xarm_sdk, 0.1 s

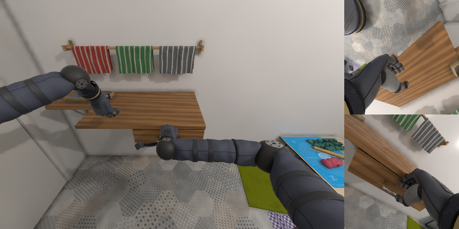R 620 33 763, 47 0 -88, 88 0 47, 26, tips 15 26 124, 21 67 125, 4 67 125, -12 68 121, -28 70 109. L 664 289 936, 93 -8 -35, 34 -3 94, 34, tips 15 -22 124, 21 -71 126, 4 -71 125, -12 -72 122, -27 -74 109. Base. Head 0 33. Camera 139 0 1217, 84 0 -54, 0 -100 0
right.set_servo_cartesian([619.7, 32.7, 763.3, 152.2, -0.1, 89.8])
right.set_gripper_position(229)
right.move_thumb(15.1, 26.2, 124.4)
right.move_index(20.9, 67.1, 125.3)
right.move_middle(4.0, 67.0, 125.2)
right.move_ring(-12.2, 67.6, 121.2)
right.move_little(-27.8, 70.3, 109.1)
left.set_servo_cartesian([664.1, 288.5, 935.9, 110.2, 0.0, 84.9])
left.set_gripper_position(301)
left.move_thumb(15.3, -22.1, 124.3)
left.move_index(20.6, -70.8, 125.6)
left.move_middle(4.2, -71.3, 125.4)
left.move_ring(-12.4, -71.9, 121.6)
left.move_little(-27.4, -73.9, 108.9)
base.move(0.0, 0.0, 0.0)
head.move(0.1, 33.0)

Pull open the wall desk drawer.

right.set_servo_cartesian([625.4, 33.7, 751.8, 152.1, -0.1, 89.9])
right.set_gripper_position(227)
right.move_thumb(15.4, 26.7, 124.5)
right.move_middle(4.0, 67.2, 125.5)
right.move_ring(-12.2, 67.5, 121.2)
right.move_little(-27.7, 70.0, 109.4)
left.set_servo_cartesian([664.1, 288.7, 935.8, 110.2, 0.0, 84.9])
left.move_thumb(15.2, -22.3, 124.3)
left.move_middle(4.2, -71.2, 125.4)
left.move_ring(-12.4, -71.8, 121.7)
left.move_little(-27.4, -73.7, 108.9)
